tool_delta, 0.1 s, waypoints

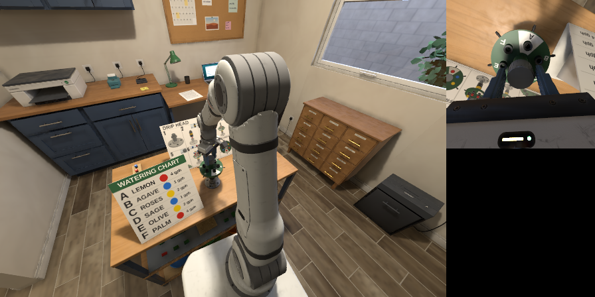R -63 544 508, 0 100 0, -56 0 -83, 50. Base. Camera 743, 0 68 73, 100 0 0

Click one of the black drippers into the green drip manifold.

R501500500500500499500 B501500500
